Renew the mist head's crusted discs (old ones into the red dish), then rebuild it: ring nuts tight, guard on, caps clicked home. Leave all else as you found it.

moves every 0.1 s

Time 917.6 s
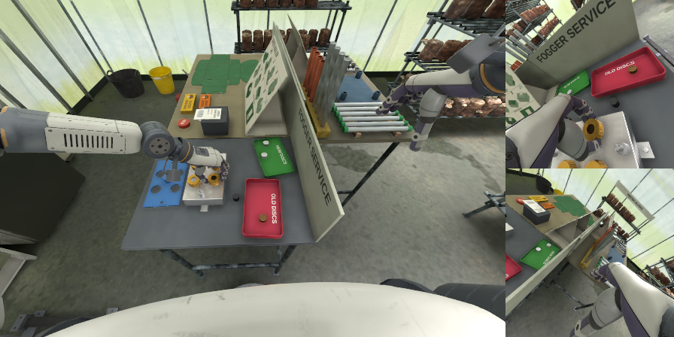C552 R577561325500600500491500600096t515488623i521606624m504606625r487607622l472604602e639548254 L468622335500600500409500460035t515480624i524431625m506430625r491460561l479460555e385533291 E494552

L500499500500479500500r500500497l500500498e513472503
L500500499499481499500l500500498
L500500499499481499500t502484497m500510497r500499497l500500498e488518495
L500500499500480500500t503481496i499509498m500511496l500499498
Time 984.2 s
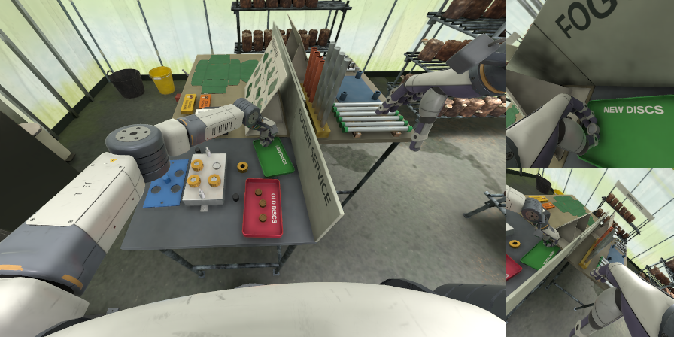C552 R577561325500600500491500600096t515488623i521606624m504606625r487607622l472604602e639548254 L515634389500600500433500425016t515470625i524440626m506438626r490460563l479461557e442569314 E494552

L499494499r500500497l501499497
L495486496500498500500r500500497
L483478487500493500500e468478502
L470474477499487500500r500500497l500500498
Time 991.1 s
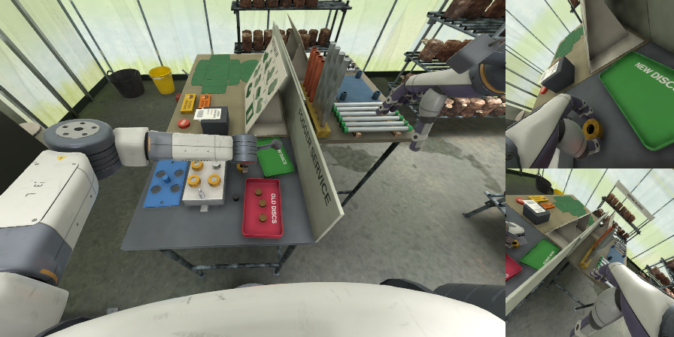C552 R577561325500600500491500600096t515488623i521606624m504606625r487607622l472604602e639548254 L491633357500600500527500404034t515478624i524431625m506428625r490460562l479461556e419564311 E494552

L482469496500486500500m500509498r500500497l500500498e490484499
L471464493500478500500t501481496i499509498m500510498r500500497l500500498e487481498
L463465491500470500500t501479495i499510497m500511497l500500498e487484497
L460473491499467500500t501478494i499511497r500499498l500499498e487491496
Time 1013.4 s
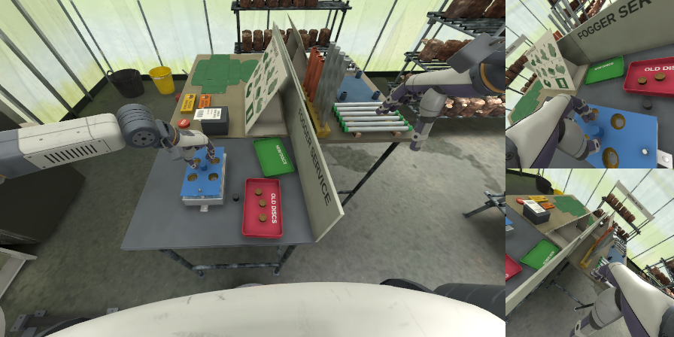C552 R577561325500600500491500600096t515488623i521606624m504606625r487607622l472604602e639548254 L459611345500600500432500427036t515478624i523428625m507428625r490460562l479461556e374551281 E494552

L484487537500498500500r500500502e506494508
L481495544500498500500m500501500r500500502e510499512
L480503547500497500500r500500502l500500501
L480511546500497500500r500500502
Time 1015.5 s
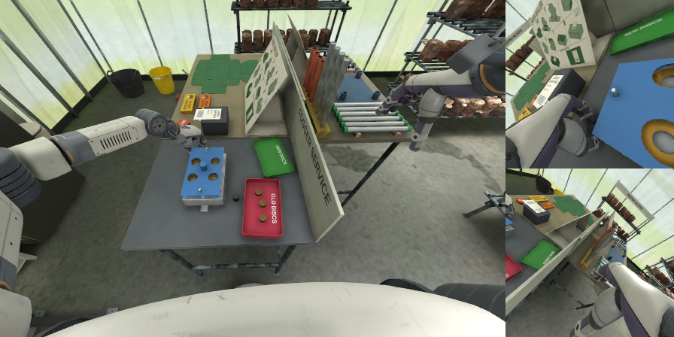C552 R577561325500600500491500600096t515488623i521606624m504606625r487607622l472604602e639548254 L443635379500600500439500421021t515472624i524435625m507438625r490460566l479461560e387564293 E494552

L500501500t500497500i500504500m500505500
Lt500497500i500504500m500505500
Lt499501500i500504500m500499500
Li500504500
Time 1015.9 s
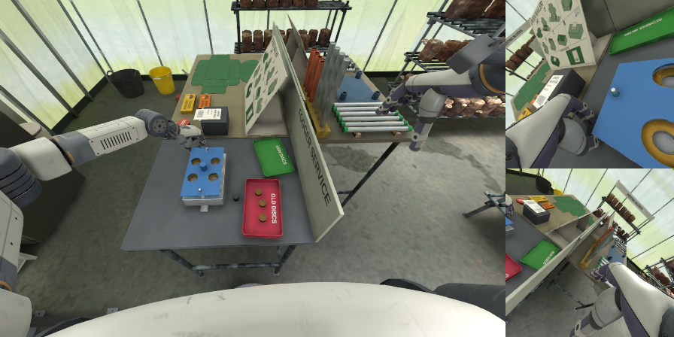C552 R577561325500600500491500600096t515488623i521606624m504606625r487607622l472604602e639548254 L443635379500600500439500421018t515473624i524440625m507439626r490460566l479461560e387564293 E494552

Li500504500
L500500500i500504500
L500494500i500505500
L501485499t501495499i500501499m499502499
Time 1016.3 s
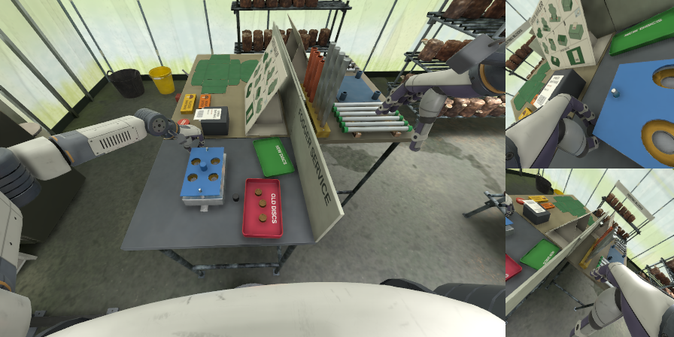C552 R577561325500600500491500600096t515488623i521606624m504606625r487607622l472604602e639548254 L443633379500600500439500421018t514474624i524444626m507438625r490460566l479461560e386564293 E494552

L504470497t501490498i499502498m499504498r500500498l500499498
L508458494i499501499r500500497l501500497e494476498
L515453488i499502499l501500497
L521457480t501492498i499504499m500504499r500500497l501499497
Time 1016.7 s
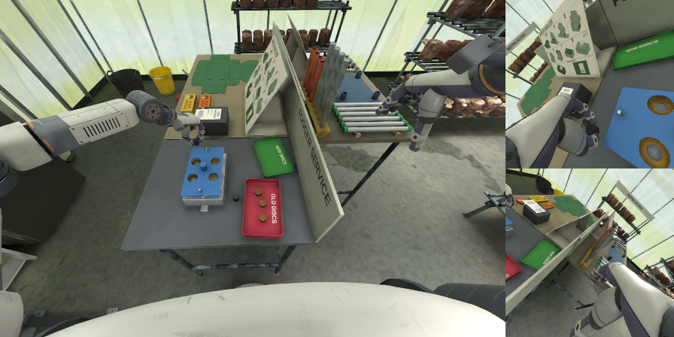C552 R577561325500600500491500600096t515488623i521606624m504606625r487607622l472604602e639548254 L448617375500600501439501421015t515471624i523443625m506439625r490460563l479461557e384556292 E494552

L528470474t501491498i499505498m500505498r500500497l501500497
L531482473t501489497i499506498m500506498l500500498
L524497479t501488497i499506498m500507498r500500497l500500498
L514506488t501486496i499507498m500507497l500500498
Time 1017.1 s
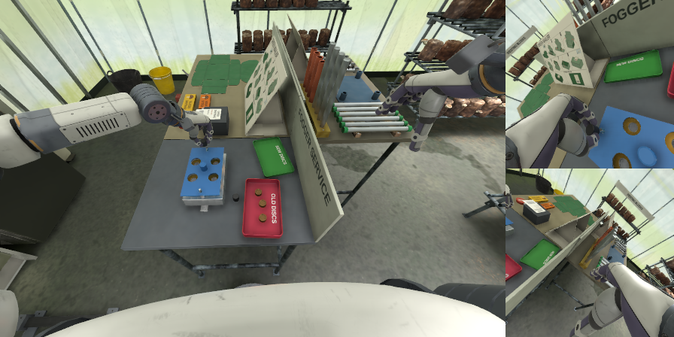C552 R577561325500600500491500600096t515488623i521606624m504606625r487607622l472604602e638548254 L457611367500600501439501421014t515470624i523443625m506439625r491460560l479461554e383551291 E494552

L505508495t500489497i499505498r499499497l500499498
Lt500491498i499504499m500505498
L500500500i499503499l500499499
Lr500499499l500499499
hold
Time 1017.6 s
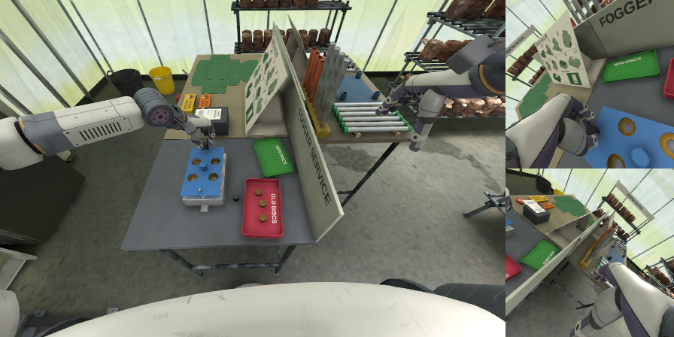C552 R577561325500600500491500600096t515488623i521606624m504606625r487607622l472604602e639548254 L459613365500600500439500421014t515471624i523444625m506439625r490459557l478459552e383552291 E494552

L501500501
L502501501r500499499l500499499
L502502501
L501503501
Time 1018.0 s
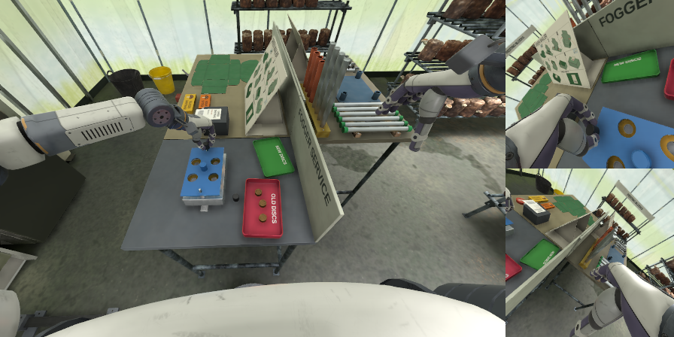C552 R577561325500600500491500600096t515488623i521606624m504606625r487607622l472604602e639548254 L459613365500600500439500421014t515471624i523444625m506439625r490458556l478458551e383552292 E494552

L500504501
L500505500
L500506500
L500507499
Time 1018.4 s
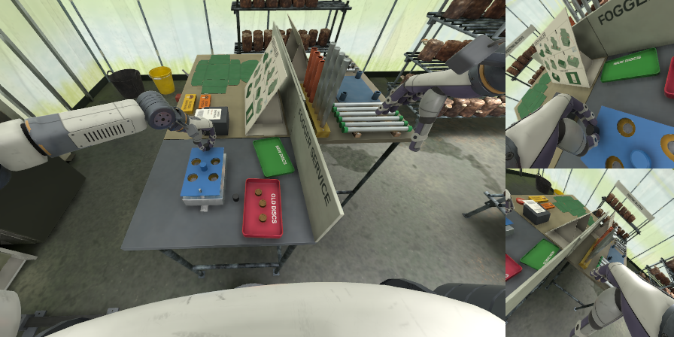C552 R577561325500600500491500600096t515488623i521606624m504606625r487607622l472604602e639548254 L459615365500600500439500421014t515471624i523444625m506439625r490458556l478458551e384553292 E494552

L500505500e501499501
L500503500
hold
Lr500499500
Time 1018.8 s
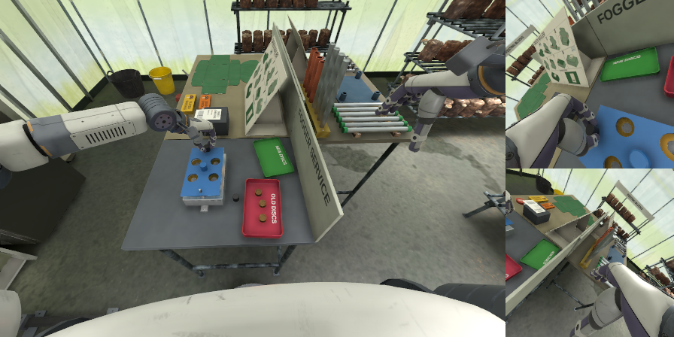C552 R577562325500600500491500600096t515488623i521606624m504606625r487607622l472604602e639548254 L459616365500600500439500421014t515471624i523444625m506440625r490458556l478458551e384553292 E494552

hold
Lt500493498i500503499m500504499
Lt500497500i500501500m500501500
L500502501t500501500i500499500m500499500r500501500
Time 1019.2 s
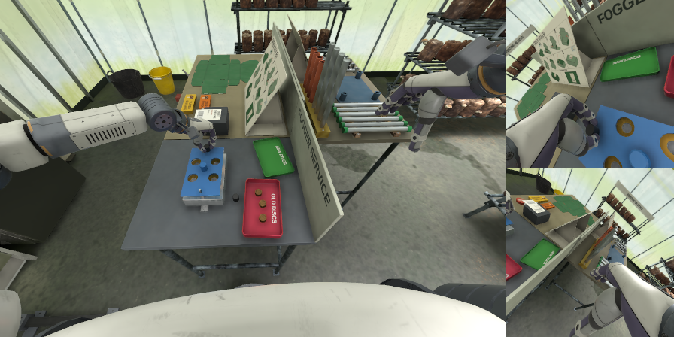C552 R577562325500600500491500600096t515488623i521606624m504606625r487607622l472604602e639548254 L459616365500600500439500421016t515472624i524443625m506439625r490457556l478458551e384553292 E494552

Lt500503500i500497500m500497500
L500500500t500505500i500494500m500495500
L500497500t500509500i500485500m500490500r500501502l500502504
L500492500t500505500i500488500m500492500r500501506l500501503
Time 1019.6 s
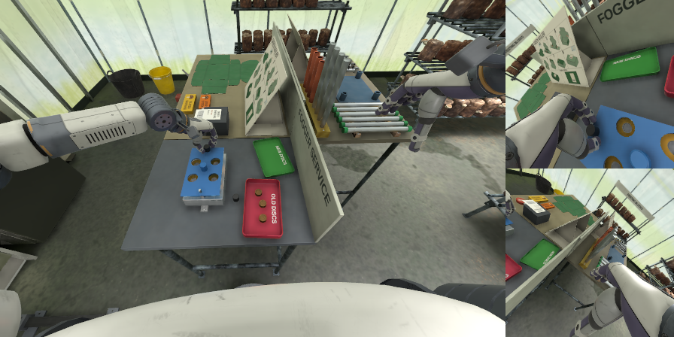C552 R577562325500600500491500600096t515488623i521606624m504606625r487607622l472604602e639548254 L459616365500600500439500421031t515478624i524433625m506432625r490459557l478459552e384553292 E494552

L500486501t500501500r500501505l501502506
L501482503
L506486509r500500502l500500503
L510494513r500500502l500500502
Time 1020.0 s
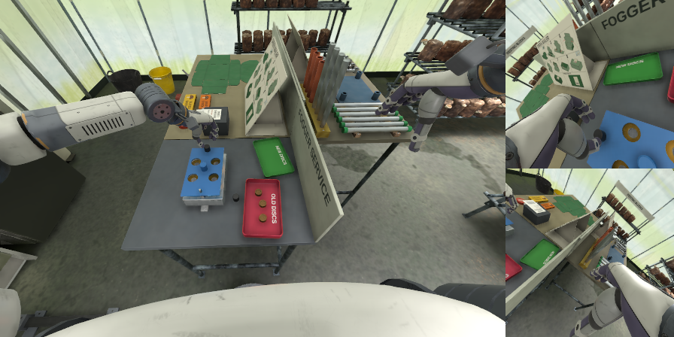C552 R577562325500600500491500600096t515488623i521606624m504606625r487607622l472604602e639548254 L461610368500600500439500421034t515478624i524429625m506429625r490459562l478460557e385551293 E494552

L509501511l500500502
L505505507r500500502l501501502
L502507503r500500502
L500509500
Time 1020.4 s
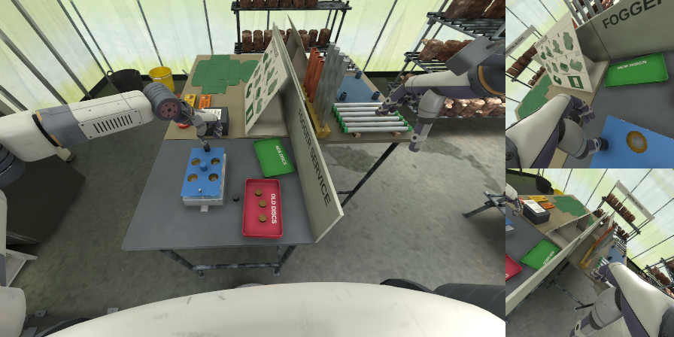C552 R577562325500600500491500600096t515488623i521606624m504606625r487607622l472604602e639548254 L463612370500600500439500421034t515478624i524429625m506429625r490459565l479461559e388552296 E494552

L500510500r500500502
L499512500
L499515500
L499518500
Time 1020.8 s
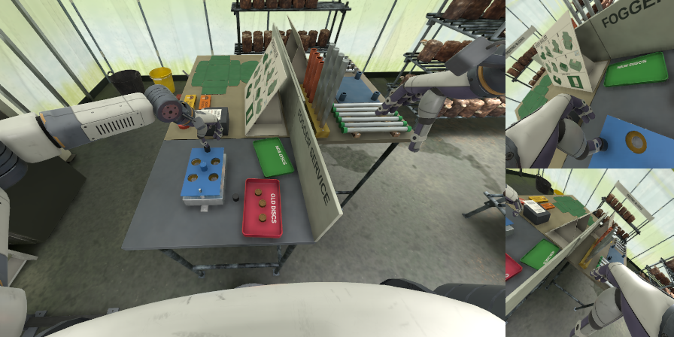C552 R577562325500600500491500600096t515488623i521606624m504606625r487607622l472604602e638548255 L463613371500600501439501421035t515479624i524429625m506429625r490459566l479461559e388553297 E494552

L499518500t500499500
L498517500
Re500501500 L498512500e499500499
L498505501t501498501
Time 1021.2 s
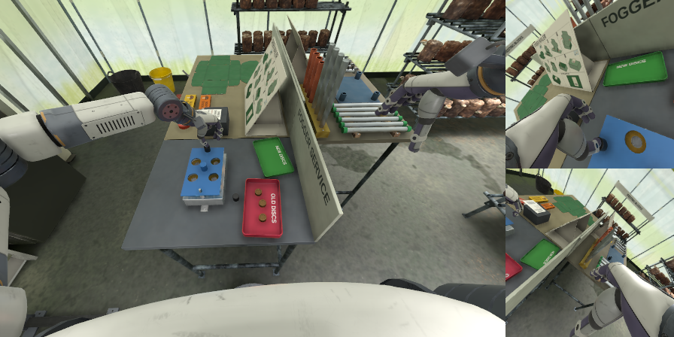C552 R577562325500600500491500600096t515488623i521606624m504606625r487607622l472604602e638548255 L463613371500600500439500421035t514478624i524429625m506429625r490459566l479461559e388553297 E494552

L498499501500500500500
L498493499
L495492494
L492494489
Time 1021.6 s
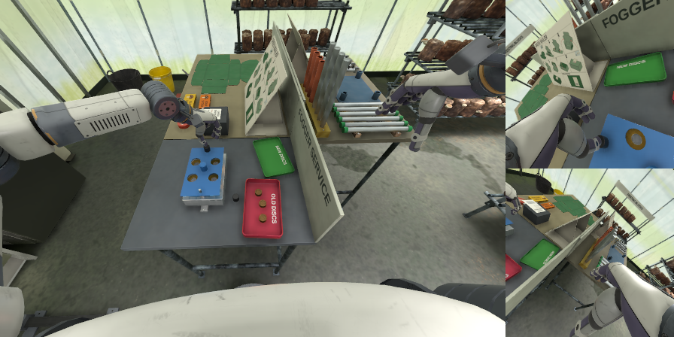C552 R577561325500600500491500600096t515488623i521606624m504606625r487607622l472604602e638548254 L462611369499600499439499421033t515477625i524429625m506429625r490459566l479461559e387551295 E494552

L491500487t500501499
L492502490
L495503494t500501500
hold
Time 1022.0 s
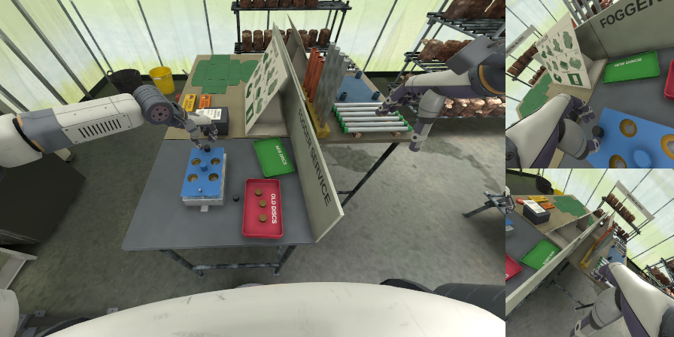C552 R577561325500600500491500600096t515488623i521606624m504606625r487607622l472604602e639548254 L459611365500600500439500421034t515478624i524429625m506429625r490459566l479461559e383551292 E494552

hold
hold
hold
L499505500t500495500i500504500m500505500
L499510500
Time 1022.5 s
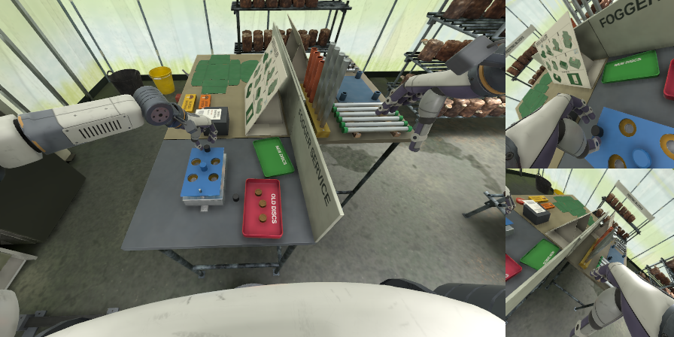C552 R577561325500600500491500600096t515488623i521606624m504606625r487607622l472604602e639548254 L459612365500600500439500421033t515477625i524429625m506430625r490459566l479461559e383551292 E494552

L499514500t500495500i500504500m500505500
L499512501t500495500i500504500m500505500
L500508500t500495500i500504500m500505500
Lt500496500i500504500m500505500
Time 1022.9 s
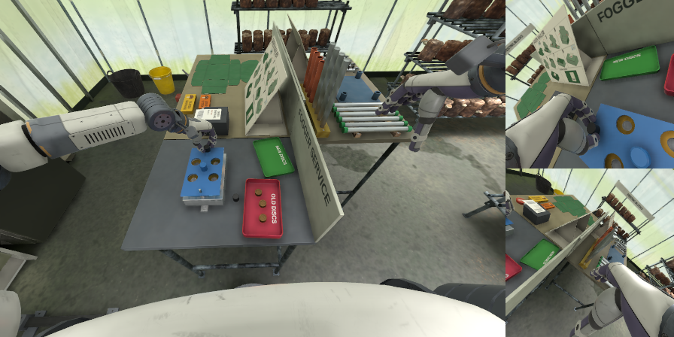C552 R577561325500600500491500600096t515488623i521606624m504606625r487607622l472604602e639548254 L459616365500600500439500421020t515470625i524435625m506437625r490459566l479461559e383554292 E494552

Lt499500500i500504500m500505500
L500501500t500501500i500504500m500499500
Li500504500m500499499
Li500504500
Lt501492498i499502499m500505499r500500499
Lt501487496i499504498m500508498r500500497l500500497
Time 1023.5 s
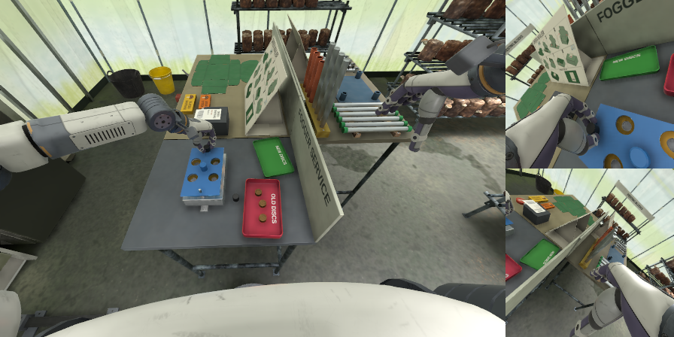C552 R577562325500600500491500600096t515488623i521606624m504606625r487607622l472604602e639548254 L459617365500600500439500421016t515470624i524440625m506438625r490459566l479461559e383554292 E494552

L500499500t501490497i499503498m500506498l501500497
L500498500t501489497i499505499m499506498r500500497
L500497500t501488496i499506498m499507497r499500497l501499497
L500497500t501487496m499508497
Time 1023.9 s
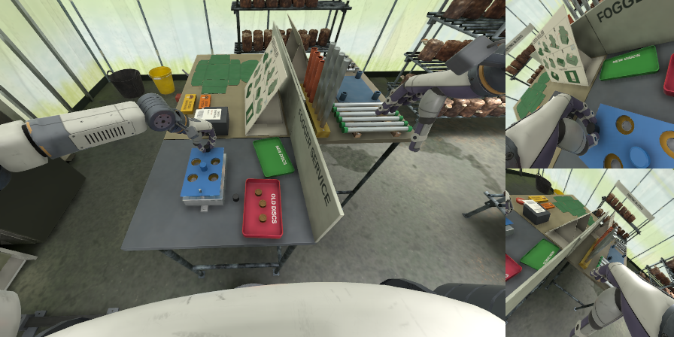C552 R577562325500600500491500600096t515488623i521606624m504606625r487607622l472604602e639548254 L459616365500600500439499421014t515469624i524440625m506439625r490459562l479460555e383554292 E494552

L500497500t501485496i499506498m500508497r500500497l500500498
Lt501484495i499507497m500509496r500499497l500500498
Lt501482494i498508497m500510496l500500498
Lt501481493r500499497l500499498
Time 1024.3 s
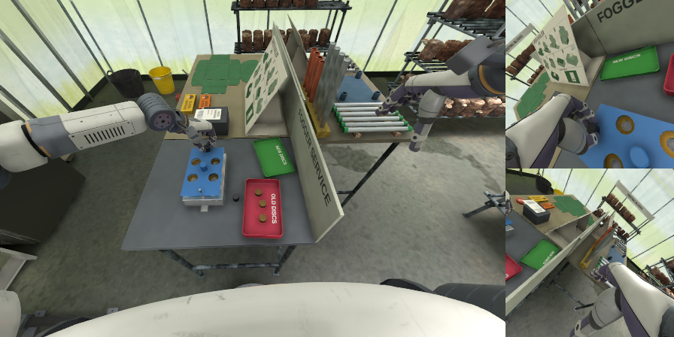C552 R577561325500600500491500600096t515488623i521606624m504606625r487607622l472604602e639548254 L459616365500600500439500421014t515468624i524440625m506439625r490459559l479460553e383554291 E494552

hold
Lt501490497i500504499m500505498r500500499
L500498500t501500500i501500500m500500499r500500501l500501501
Lt500502500i500498500m500498500
Lt500504500i500496500m500496500
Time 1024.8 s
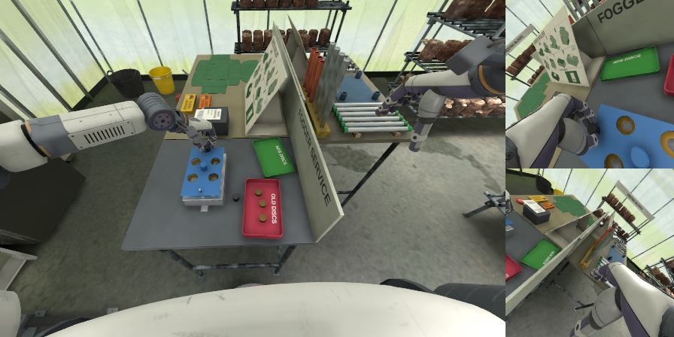C552 R577561325500600500491500600096t515488623i521606624m504606625r487607622l472604602e639548254 L459616365500600500439500421018t515471624i524439625m506437625r490459558l478460553e383554292 E494552

L500499500t500508500i500490500m500490500r500500502l500500502
L500498500t500508500r500502503l500500503
L501494499500501500500t500505500m500495500r500502504
L502487497500502500500t500501500r500502503
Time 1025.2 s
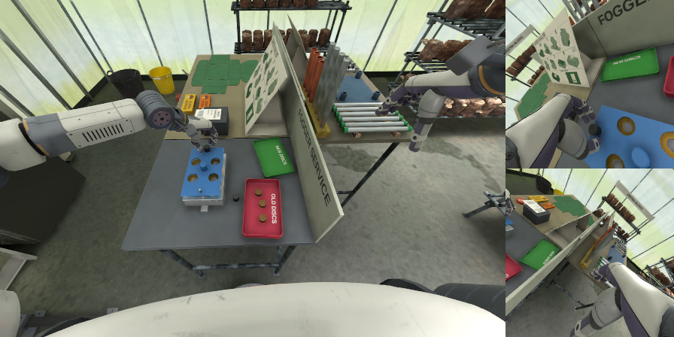C552 R577562325500600500491500600096t515488623i521606624m504606625r487607622l472604602e639548254 L459614365500600500438500421034t515478624i524429625m506429625r490460562l478461556e383553291 E494552

L506482489500509500500r500500502l501500502
Re500501500 L514480477500520500500r500500502e496491496
L521484467500532500500
L524490463500542500500r500500502l500500502
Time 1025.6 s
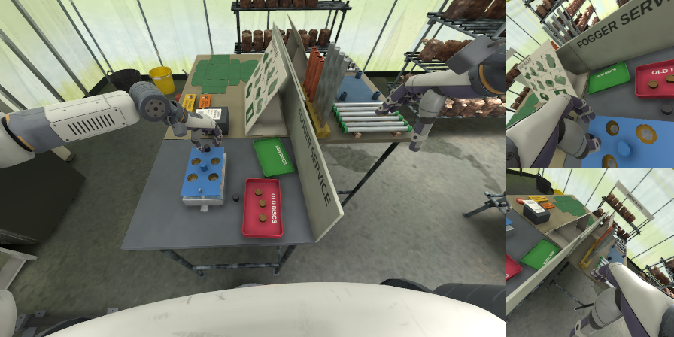C552 R577561325500600500491500600096t515488623i521606624m504606625r487607622l472604602e639548254 L465606355500600500417500445034t515478624i524429625m506429625r490461564l479461557e382550290 E494552

L525497461499548500500
L526503461499551500500r500499501l500500502
L526508462499550500500r500499501e519515517
L526513462499551500500e523515519
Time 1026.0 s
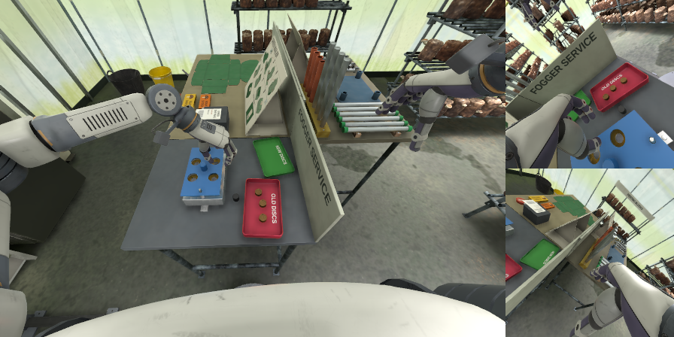C552 R577561325500600500491500600096t515488623i521606624m504606625r487607622l472604602e639548254 L475608339499600500401499511034t515478624i524429625m506429625r490460566l479461559e387556294 E494552

L523518465499550500500e528516521
L522524467499551500500e533518522
L518531472499549500500e536519521
L514538478499548500500e540521520
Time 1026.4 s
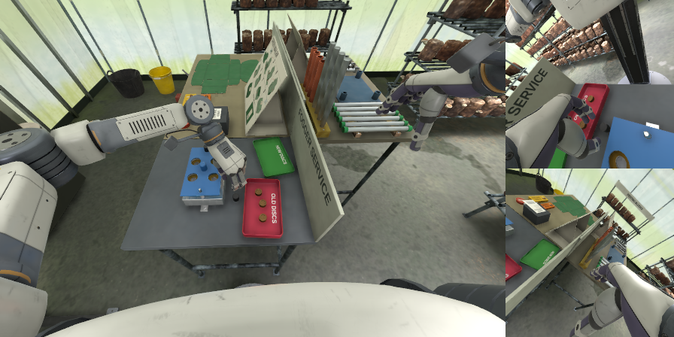C552 R577561325500600500491500600096t515488623i521606624m504606625r487607622l472604602e639548254 L483618327500600500432500573034t515478624i524429625m506429625r490460566l479461560e399562303 E494552

L509536486500540500500e534516515
L505530493500528500500
L502519497500516500500
L500509499500507500500
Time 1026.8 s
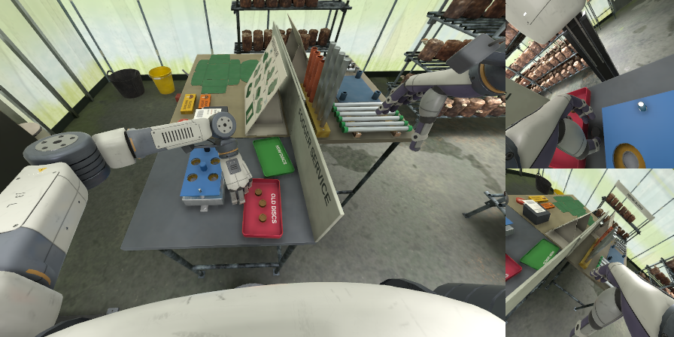C552 R577561325500600500491500600096t515488623i521606624m504606625r487607622l472604602e638548254 L485629324500600500462500592034t515478624i524429625m506429625r490460566l479461560e411568307 E494552

hold
hold
hold
L501502502t500495500i500504500m500505500
L502506503
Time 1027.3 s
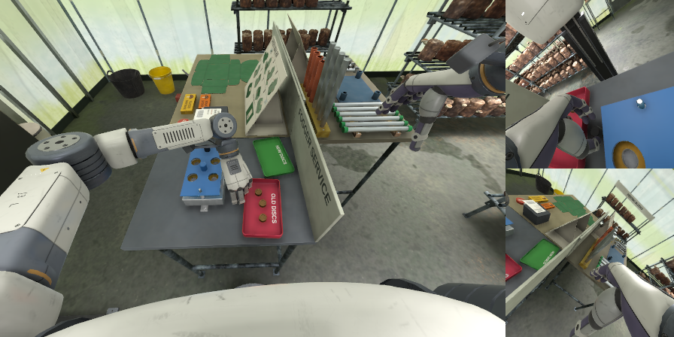C552 R577561325500600500491500600096t515488623i521606624m504606625r487607622l472604602e639548254 L485630324500600500462500593029t515475624i524431625m506431625r490460566l479461560e411569308 E494552

L502512502t500495500m500505500
L501515500t500496500i500504500m500505500
L500511500t500496500m500505500
L500505500t500496500i500504500m500505500
